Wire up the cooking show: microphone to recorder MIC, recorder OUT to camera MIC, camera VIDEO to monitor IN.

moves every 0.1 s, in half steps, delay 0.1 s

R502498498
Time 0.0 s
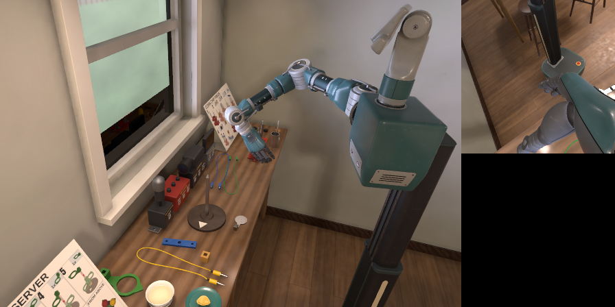C532 R547683562549564559541542419096t515488623i521606624m504606625r487607622l472604602e577602573

B502503500
B507512500
B513525500
B520538500
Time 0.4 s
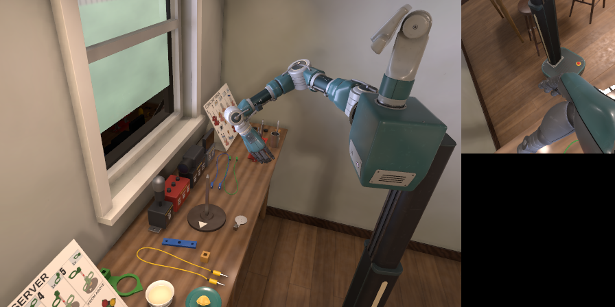C532 R546684561549565558541542419096t515488623i521606624m504606625r487607622l472604602e576602571

B526548500
B530555500
R500500498 B532559500
B532559500
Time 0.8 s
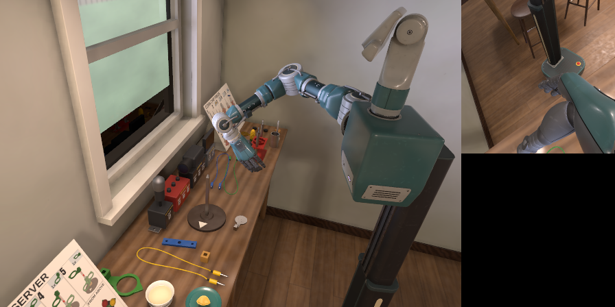C532 R533683541549564559541542419096t515488623i521606624m504606625r487607622l472604602e564602555

B531556500
B528551499
B523543499
B518532500
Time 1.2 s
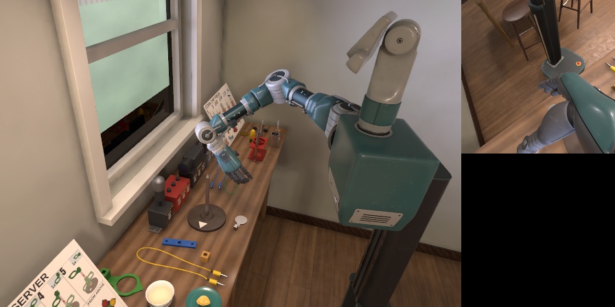C532 R519683521549564558541542419096t515488623i521606624m504606625r487607622l472604602e550602533

B511519500
hold
hold
hold
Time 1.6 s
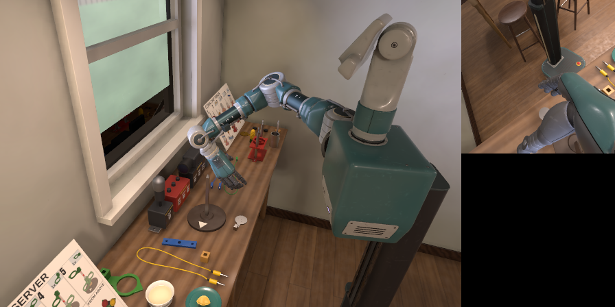C532 R514683514549564558541542419096t515488623i521606624m504606625r487607622l472604602e545602525

hold
hold
hold
hold
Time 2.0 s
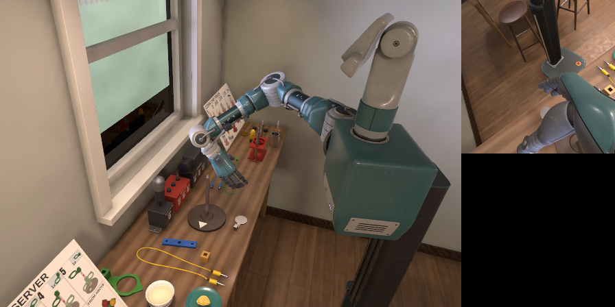C532 R515683515549564558541542419096t515488623i521606624m504606625r487607622l472604602e545602525

hold
hold
R500498498495502507500t500504501i500497501m500496500r500496500l500497502
R496498497490506512500t500509501i500491501m500491500r500491500l500493504
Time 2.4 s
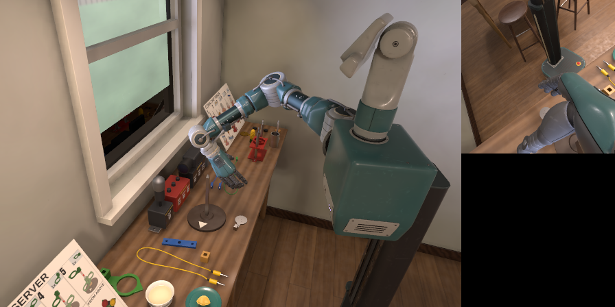C532 R515684515549565558541542419096t515488623i521606624m504606625r487607622l472604602e545602525

R496498499484510522500t500510501i500489501m500488500r500488500l500491504
R496500499482512525500t500513500i500488500m500488500r500488500l501491504
R494498501481512529500t500512500i500489500m500488500r500488500l501492503
R494498499481512529500t500512500i500489500m500488500r500488500l500491502
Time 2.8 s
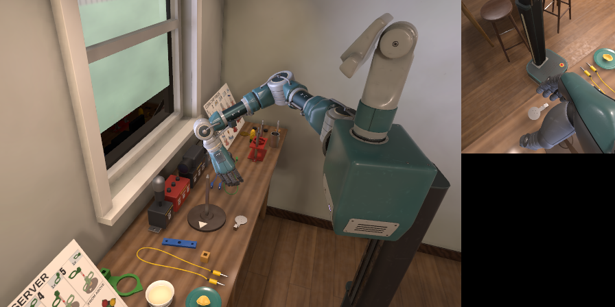C532 R513684515542577547529538412075t515502624i521591626m504592625r488592622l472594607e551602528

R492498501481512531500t500513500i500489500m500488500r500488500l500489501
R490500500481512531500t500502500i500501500m500500499r500495500l500494500
R488502502482512534500t500511499i500496499m500498499r500496500l500495500
R488504502484512534500t499500500i500497500m500497500r500498500
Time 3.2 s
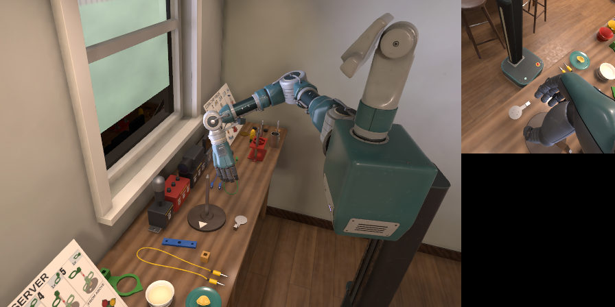C532 R510684515528590533514530406055t515513624i521583626m504583625r488580622l473583609e562601531

R486504502484512534500t500503500i500495500m500496501r500497500l500496500
R484504501484512534500i500496500m500496500l500498500
R481504503486512534500t501510499i500495500m500499500
R481504503488512535500t502522496i500489499m500495499r500499500
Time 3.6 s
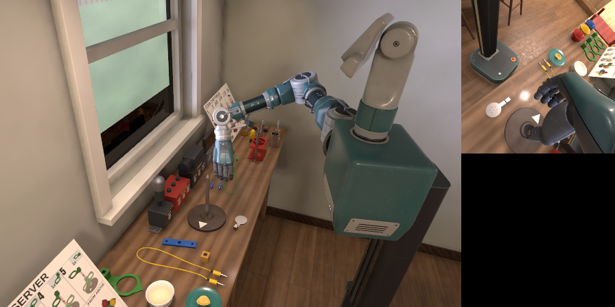C532 R506686515508597522500522402046t515517624i521577625m504578625r488578622l473579609e572602532

R481504503490512535500t500502500i500498500m500499500
R479504503490512535500t499492501i500503500m500499500
R479504503492512535500t499487502
R479504503492512537500
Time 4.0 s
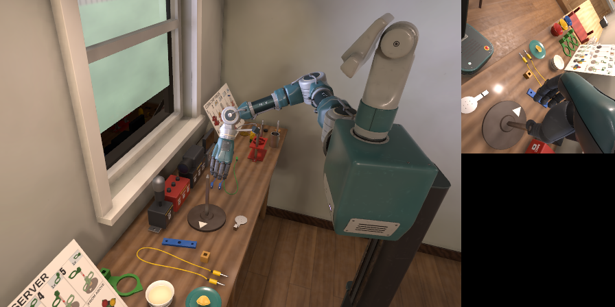C532 R501687516486598515487513402039t515521624i521574625m504576625r488577622l473579609e580602532

R481504503494512537500
R484504501494512536500
R486502502496512534500
R488500500497510532500
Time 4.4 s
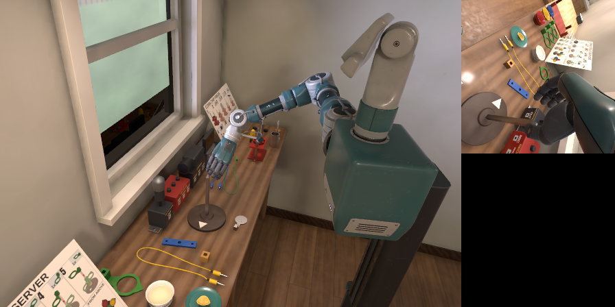C532 R496688518464592513477505403043t515518624i521576625m504576625r488577622l473579609e586602532

R492500501498508526500
R494500499499506520500
R496500499
R500500498501502504500
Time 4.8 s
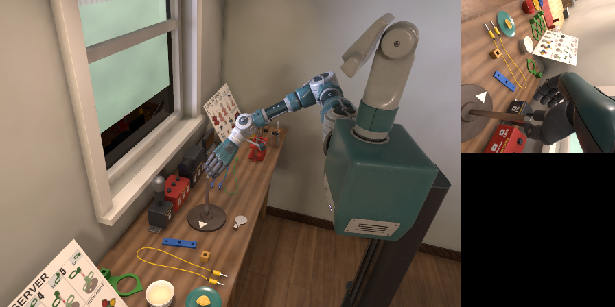C532 R493688518450585515471500404043t515518624i521576625m504576625r488577622l473579609e590601532

hold
hold
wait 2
R503496494
R503494494
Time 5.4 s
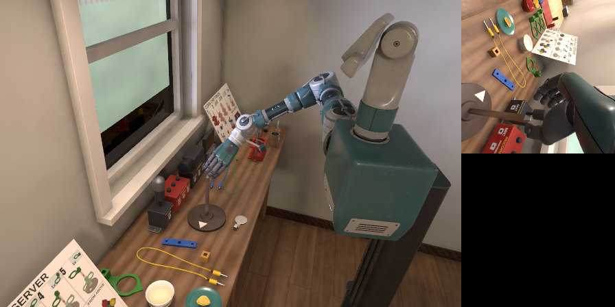C532 R493688519449585516471500404043t515518624i521576625m504576625r488577622l473579609e590601532

hold
hold
hold
R496516501t500501500r500497500l500497500
R491532507t500508499i500497500m500499500r500494500l500494500
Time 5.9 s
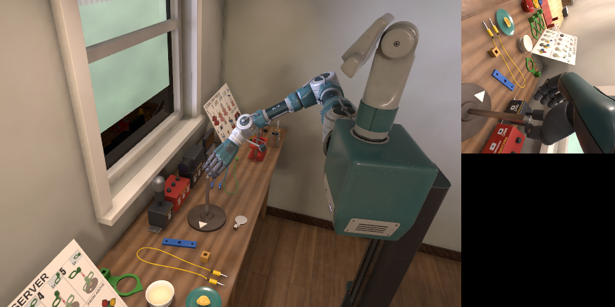C532 R493688518449585516471500404043t515518624i521576625m504576625r488577622l473579609e591601532

R486544510t500503500i500498500r500498500l500498500
R484542510t500505500i500496500m500496500r500495500l500495500
R485538508t500503500i500496500m500496500r500495500l500495500
R485532506500500500500i500496500m500496500
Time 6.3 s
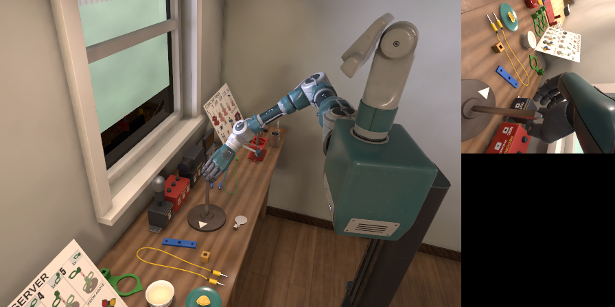C532 R490697521449585516471500404035t515523624i521573625m504574625r488571622l472573609e584603532

R488526502t500503500i500496500m500496500
R488518500i500496500m500496500
R494510499t500501500i500499500m500501500
Rt501512497i500494498m500498499
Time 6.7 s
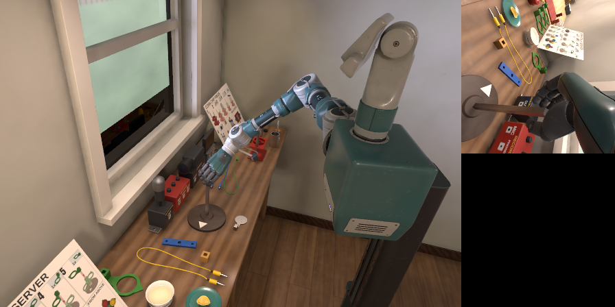C532 R487702522449585515471500404027t515526624i521567625m504569625r488568622l472570609e577604532

Rt500501500i500499500m500498500
Rt500504499i500498500m500499500
Rt501510497i500495499m500497499
R501498496t500501501i500497501m500497501r500495500l500495500
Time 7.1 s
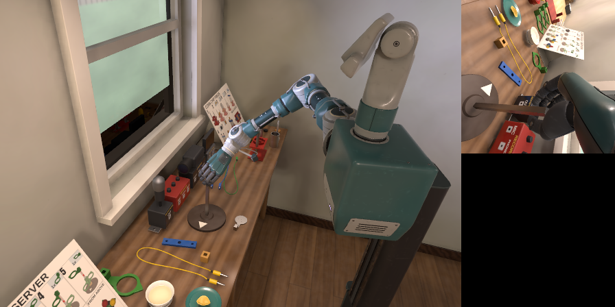C532 R487702522449585515471500404020t516531623i521565625m504568625r488568622l472570609e576605532

Ri500498501m500497501
Rt499491502i500504501m500497501r500495500l500495500
Rm500495500r500495500l500495500
Rm500495500r500495500l500495500
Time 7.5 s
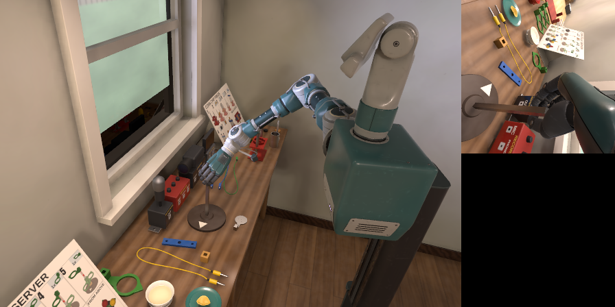C532 R487702522449585515471500404019t515530624i521564625m504564625r488562622l472564609e576605532

Rm500495500r500494500l500495500
Rm500495500r500494500l500495500
Rt501507499i500496499m500498499r500500499l500499500
Rt502519495i500490497m500496497r500502500
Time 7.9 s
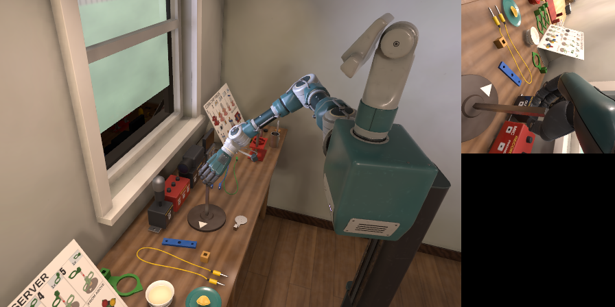C532 R487702521449585515471500404020t515528624i521566625m504559626r488555622l472558609e576605532

Rt503528489i499485495m500493496
Rt502524490i499488496l500501500
Rt501514495i500491498m501492497r500498500l500499500
Rt501512496i500492498
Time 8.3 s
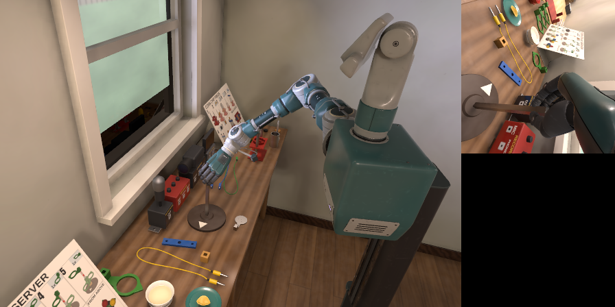C532 R487702522449585515471500404006t516539622i520560624m503559625r488558622l472559609e576605532

R503494496
R503492496t501516494i499490497m500490497r500498500l500498500
R502488498
R502486498t501520492i500488496m500490496
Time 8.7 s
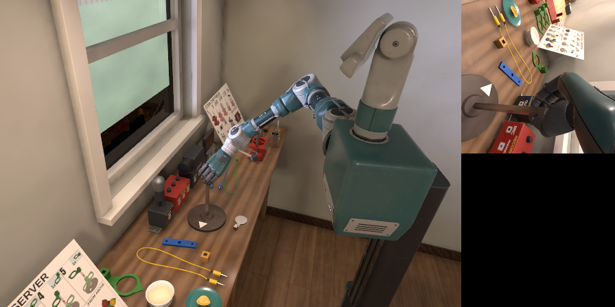C532 R487702522450585515471500404007t516538623i521560625m504558626r488555622l472557609e576605532

R502484498t502523490i500486495m501489495
R505484497i499485494
R505486495t500524489i498482493m501489495r500498500l500498500
Rl500497500
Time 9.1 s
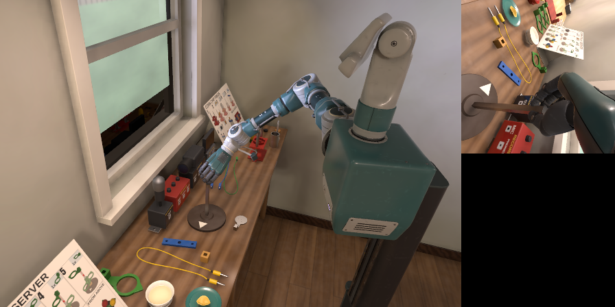C532 R487701522450585515471500404004t518539623i521560625m504556626r488554622l472556609e577604532

Rr500498500
hold
Rt500528486i499479492m501488494r500498500
R505484495t500530485i499478491
R503480496t500531484m501487493l500499500
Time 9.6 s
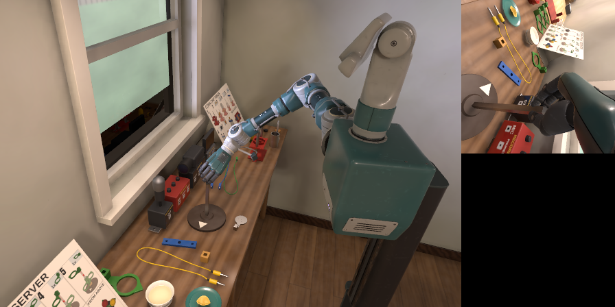C532 R487701522450585516471500404004t518539623i520560625m503555626r488551622l472553609e577604532

R503476496t500532484i500477490r500499500
R501474496i502476490l501498500
Ri498475489m502492496
Ri492473488m501500501
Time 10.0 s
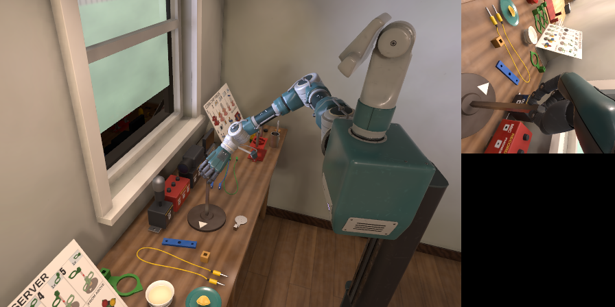C532 R486699522450585516470500404000t518541623i526562627m503547622r488550622l472552609e578604532

hold
R505488493i495471487m501498500
Rt500531484i497469486m501496499r500498500l500499500
R505490493t499516493i498484494m500498499r500499500
R505494497t500500499i501500500m500500499r500501500l500501500
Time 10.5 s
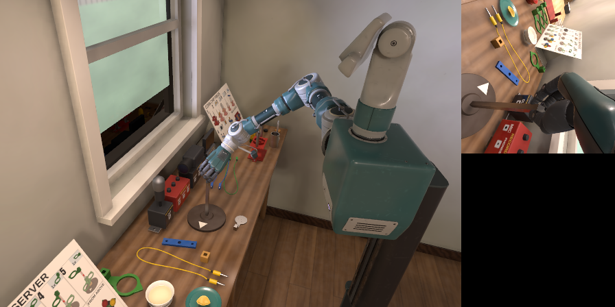C532 R486699522450585516470500404000t517541623i522562627m504549624r488550622l473551609e579604532

R505496497t500500499i501501500m500501499r500502500
R505498495500498500500t500499500i501502500m500502500r500503500l500503500
R505502495t500499500i500502500m500503500r500503500l500503500
R505506495t500498500i500502500m500503500r500504500l500504500
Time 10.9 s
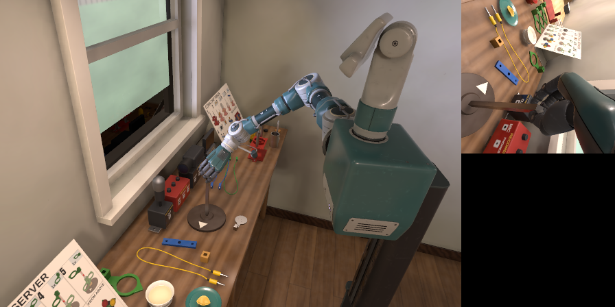C532 R486698522449585516471500404003t517539623i523564627m504550624r488551622l473552609e578604532

R505512495501500504500t499491500i499506499m500516501r500511500l499511500
R505520495504500513500t498485501i499509499m500524502r500515500l499514500
R507530493507500521500i499506499m500522500r500511500l500514500
R505536495507500530500i499501499m500510500r500510500l500510500
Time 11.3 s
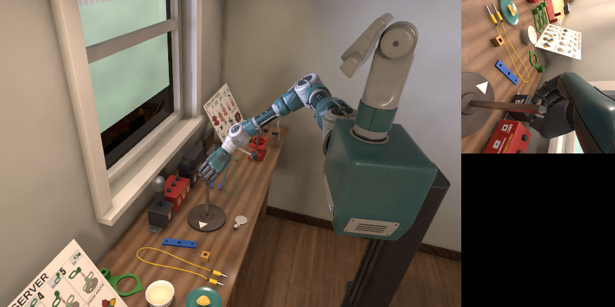C532 R486700522446583516471500404021t516531623i522570626m504564625r488562622l472563609e578604532

R505550497510500534500t499500500i499495499m500497500r500503500l500503500
R502564498510500534500t500502500m500493501
R500580498511500530500i500497500e455556488
R496592501508502524500r500499500e440572482
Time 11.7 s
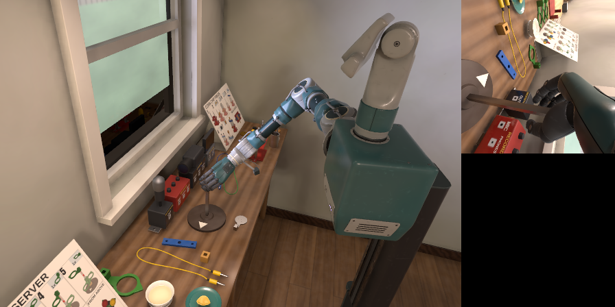C532 R486710522430569520472499404029t515525624i521569625m504570625r488569622l472571609e575610532

R496594501506502515500
R496586499504500511500
R500570498503500507500i500499500r500497500l500497500
R500556498t500507498i500496499m500497499
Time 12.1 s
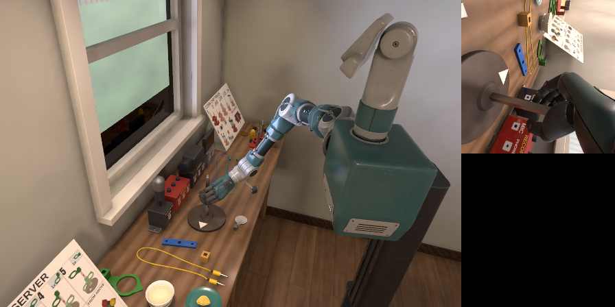C532 R485728522423559523471499404027t515526624i521568625m504568625r488568622l472571609e564624528

R502546498t500501500i500498500m500498500
R500540498t500504500i500498500
R502528498t501514497i500493498m500496499
R500512498t500498501i500501500m500499500
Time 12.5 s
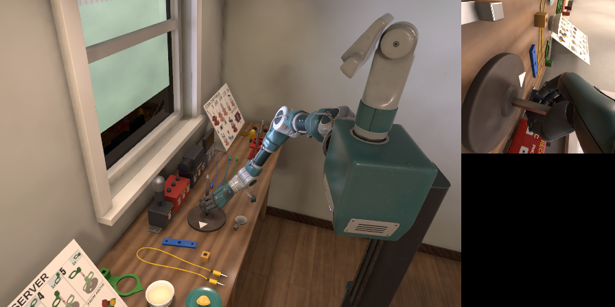C532 R485738522422558523472500404022t515529624i521565625m504566625r488566622l472568609e560634523

Rt500506498i500496499m500497499
Rt499492502i500503502m500501501
Rt500501501i500498501m500496501r500495500l501495500
R502498498502500502500i500503501
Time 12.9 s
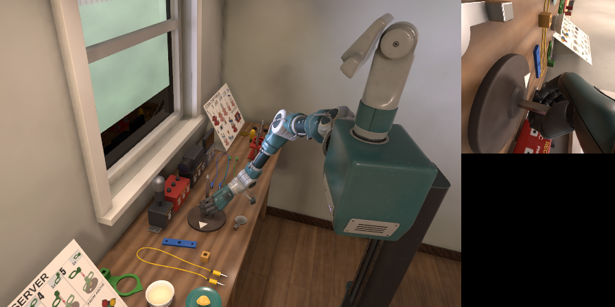C532 R485740522422558523471500404014t515534623i521563625m504563625r488566622l472568609e559635522

Rm500495500r500495500l500495500
R503498496t500504500m500494499r500495500l500495500
Rt500504500m500494499r500495500l500495500
Rt500504500m500495500r500494500l500495500
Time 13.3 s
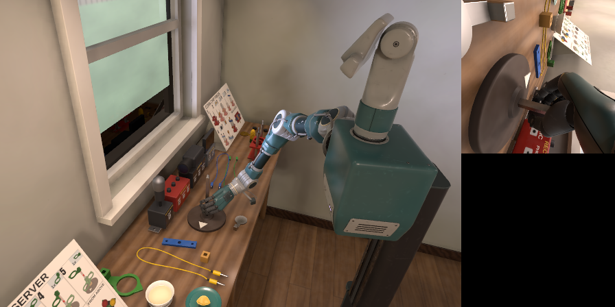C532 R485740522421557523471500404012t515535624i521565626m504558625r488559622l472562609e560635522

Rt500504500m500496500r500494500l500495500
Rt500504500m500496500r500495500l500495500
Rt500504500
Rt500500499i500498500m501500500r500501500l500499500
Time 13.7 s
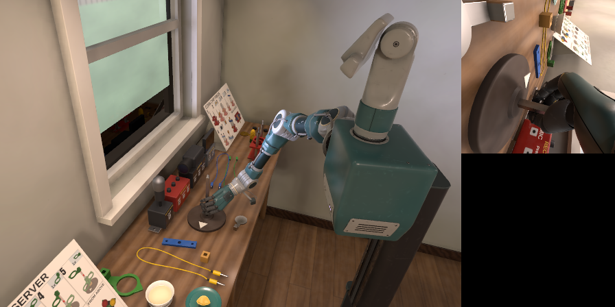C532 R485740522421557523471500404005t515539624i521565626m504552625r487552622l472555609e560635522

Rt501509496i500493498m500499499l500501500
Rt502519491i499488496m500496497
Rt502516494i499491497m500496498
Rt502517493i499491497
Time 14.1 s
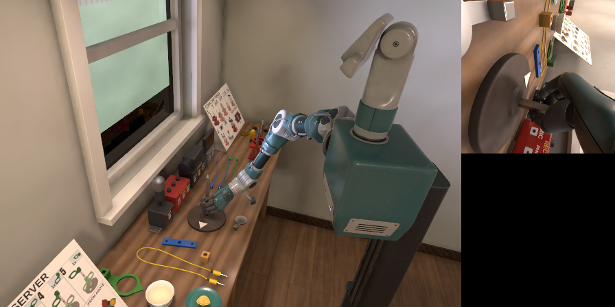C532 R485740522421557524471500404000t515542623i521562625m504550624r487553622l472554609e560635522

Rt502519492i500489497m501497499
Rt502522490i500487496m501496498
Rt503525487i500485494m500495497
Rt503528484i499483493m500494496
Rt504529483m500493496
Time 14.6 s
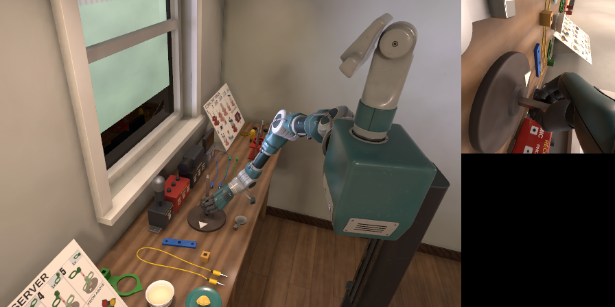C532 R484740523421557524471500404000t516545623i521561625m504549624r487553622l472555609e560635522

Ri499482493m501494497r500499500l500499500
R509498483t503527485l501497499
R512498476
R516498468
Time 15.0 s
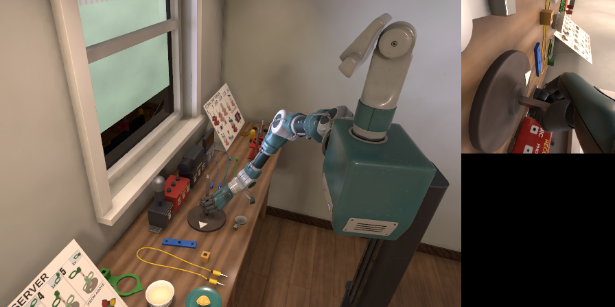C532 R484740523421557524471500404000t516546622i520559624m505547622r487552622l472554609e560635522

R517498460t503528484m500496498
R519498457t504530483i500485494m500496498
R517496458
R515496462
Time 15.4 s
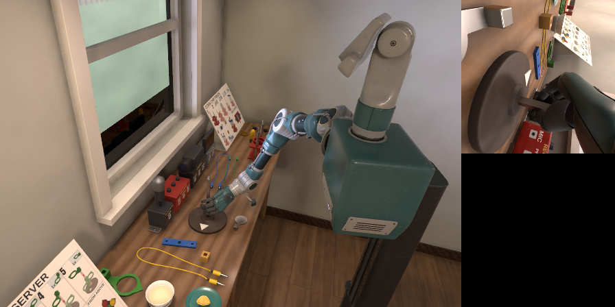C532 R485740520421557524471501404000t516546622i520559624m505546622r487552622l473552608e561635523

R514498464i501484493m500495497r500499500
R514498466
R514498468
R513498472
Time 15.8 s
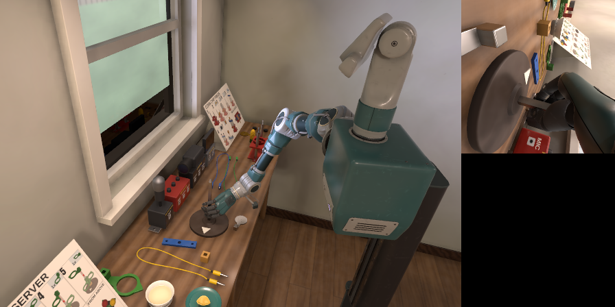C532 R487740516421557524471501404000t517546622i521558624m504545622r487552622l473552608e562634523

Rm501498499
hold
hold
R506498489t501515493i499492497m500499499
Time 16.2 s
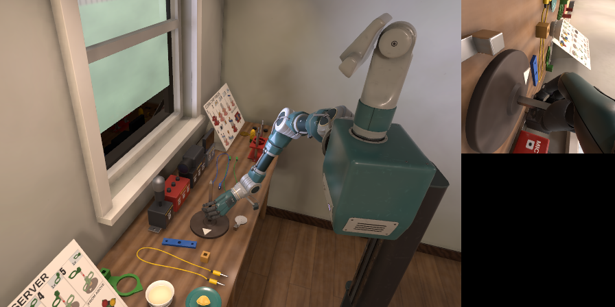C532 R487740514421557524471500404000t517546622i522558624m505544621r487551622l473552608e563634523

R505498495t499500500i500500501m499500500
R505496495t500499500i500501500m500501500r500501500l500501500
R505494497t500499500i500501500m500502500r500502500l500502500
R503492496t500499499i500502499m500503500r500503500l500503500
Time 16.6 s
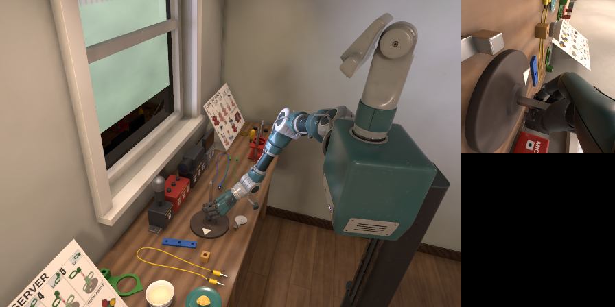C532 R487740514421557523471500404000t517544623i522559625m504544621r487551622l473552608e563634523

R505490497t499499499i500503499m499504500r500504500l500504500
R513484494t498488501i500511501m499515503r500511500l499509500
R526474490t498479501i500516501m499518503r500516500l498516501
R539462484t498478501i499514501m500520503r500512500l500512501
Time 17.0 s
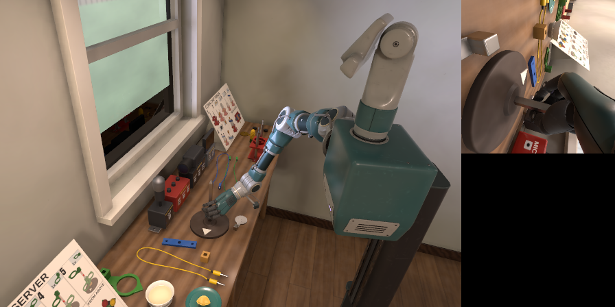C532 R488738513421557523472500404003t516540623i522564624m504550622r487557622l473558608e564633524

R544454481t499488501i499506501m501513502r500510500l500511500
R542452481t500497501m501508501
R531458483i500497500l500504500
R518472489i500496500
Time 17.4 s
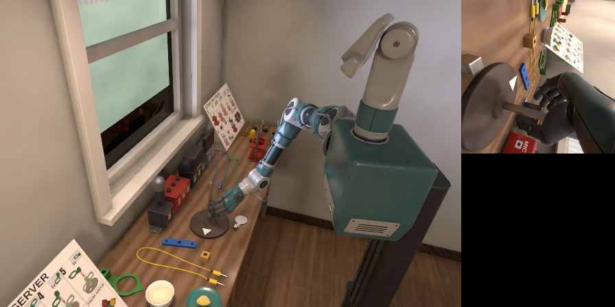C532 R496730511422557524471500404038t515520624i521577626m504571625r487572622l472573609e571624528

Ri500496500
R501498496
hold
hold
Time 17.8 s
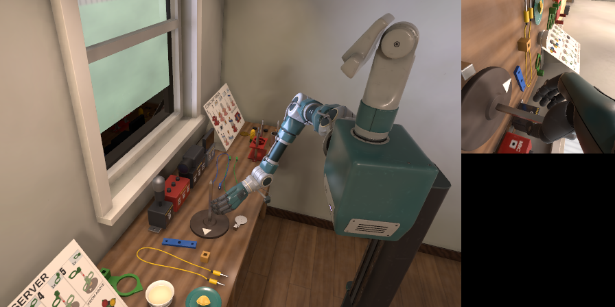C532 R498727509421557523471500404036t515521625i521572626m504572625r487573622l472574609e573621529

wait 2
Rt500497501i499505501m500496498r500499499
Rt500486502i498516502m500483487r501487493l501495499
Rt500475500i496524500m501475471r502470475l504478490
Rt500472498i495527497m502477456r502469456l507465469
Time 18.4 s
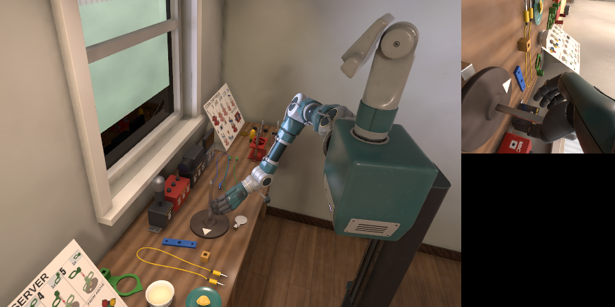C532 R498727509421557523472500404040t515517626i520579627m504566621r488569620l473573609e573622529

Rt500480496m502488468r502484459l505473459
Rm501497483r501496474l502489464
Rt500497499m500499494l500499483
Rm500501496r500500498
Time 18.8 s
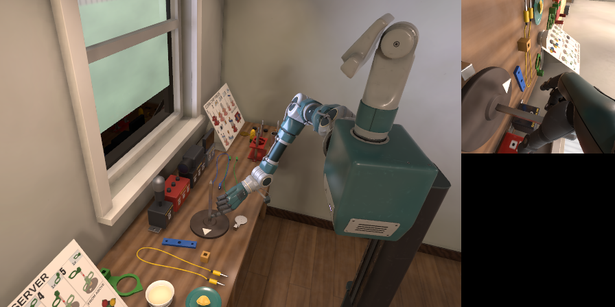C532 R498727509421557523472500404070t515489623i515605624m506543579r490540572l479538568e573622529

Rm500501497r500501496l500500497
hold
Rr500500498
Rr500500499
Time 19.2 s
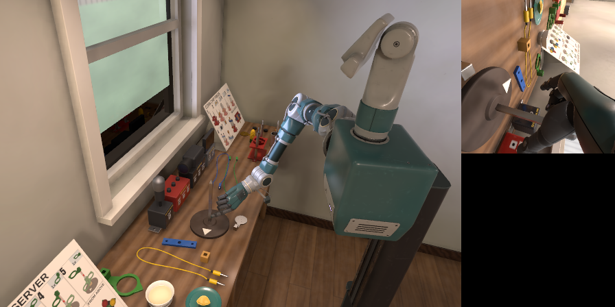C532 R498727509421557523472500404071t515488623i515605624m506544575r490540567l478539561e573622529

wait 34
R501498482497500491500t500507501i500492501e492494501
R500498464493500483500t500513501i500487501e488490502
R495498444488498476500t500514500i499484497
R495500434487496469500t500512495i500486490
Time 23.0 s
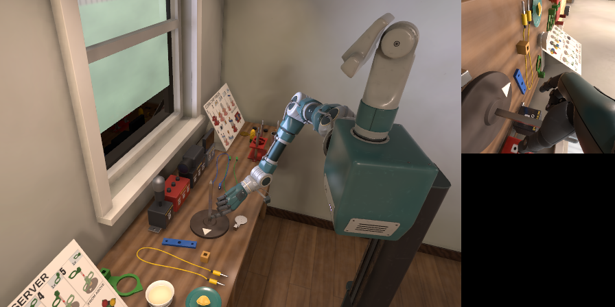C532 R498727506425562522471499404061t515495624i515597625m506544574r490540566l478539560e572620530

R494500426486496465500t500512488i501487483
R495502424484496465500t501512484i501490487
R495504422484498465500t501510487i501490493
R495504422484498465500t501511493i501490498
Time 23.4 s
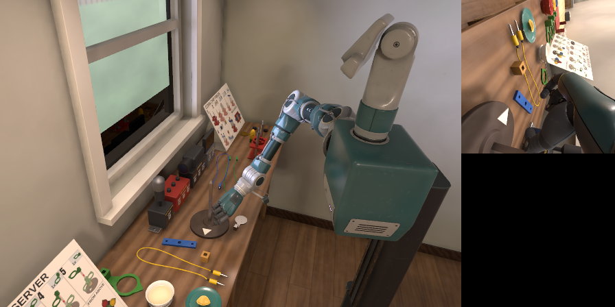C532 R497728492440579513473496404034t516512613i516578609m506544574r490540566l478539560e568619529

R494504416484496465500t501510498i502489500
R494506418484496463500t501511499i501495500
R491510419484498463500i501496500
R490516425484498463500t500497500i500498499
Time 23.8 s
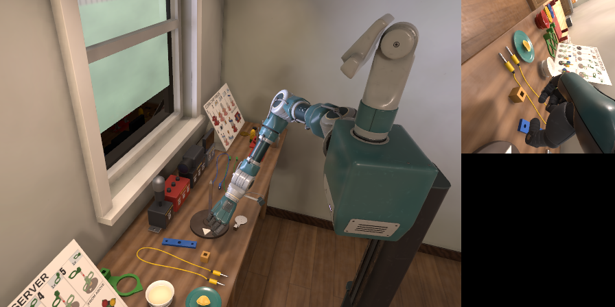C532 R496730476460592503474491404015t517525607i518566608m506544574r490540566l478539560e555618527

R489524431484498463500t500502498i501490496m500500497r500500498l501501498e392498445
R486528437484496465500t500499500i500499500m500499500r500500499l501500500e397508436
R487534443484498465500t500503500m500500501r500500501e410520432
R486534451484498465500t500501500i500501501m500500501r500500501e423526430
